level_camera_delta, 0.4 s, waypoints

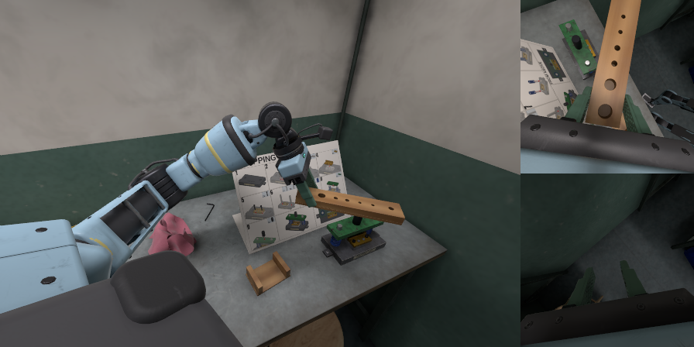R 504 369 -144, 41 91 -5, -10 -1 -99, 42. L 129 309 395, 48 87 -15, -31 1 -95, 50. Base. Head 44 32. Camera 558, 0 53 85, 100 0 0

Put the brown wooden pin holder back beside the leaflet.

R500500500 L427448604500466499490 B500500500 E501500
